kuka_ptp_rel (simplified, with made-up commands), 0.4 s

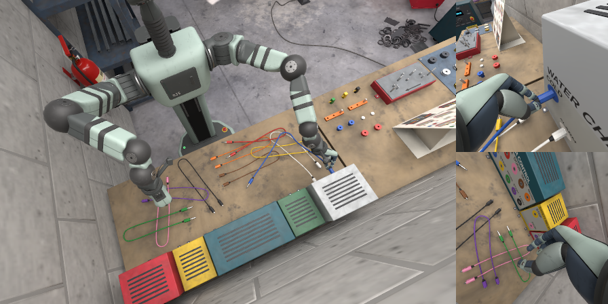R joints 138 27 47 95 69 -25 -40, 490 -221 322, -40 -21 -89, 90 8 -42, 12, tips 13 22 105, 13 56 105, 5 37 62, -8 34 56. L joints 103 39 44 67 48 16 46, 643 445 144, 57 -16 -80, 0 -98 20, 0, tips 11 -35 103, 13 -50 107, 5 -38 53, -8 -35 48. Torso joints 794. Base. Camera 732 -6 1092, -35 8 -93, 41 91 -8

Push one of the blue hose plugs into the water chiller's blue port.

R: PTP_REL {A1 0.48, A2 0.11, A3 0.36, A4 0.93, A5 0.27, A6 0.13, A7 0.69}
R: GRIP(11.6)
L: PTP_REL {A1 0.77, A2 1.48, A3 -0.45, A4 2.04, A5 1.47, A6 0.62, A7 0.73}
L: GRIP(13.5)
L: SET_thumb({thumb_x -0.9, thumb_y 24.6, thumb_z 6.8})
L: SET_index({index_x -4.3, index_y -30.3, index_z 6.5})
L: SET_middle({middle_x 0.0, middle_y 1.3, middle_z 7.0})
L: SET_ring({ring_x 0.0, ring_y 0.8, ring_z 6.5})
SET_base({forward 0.7, left -0.3, turn_left -0.23})
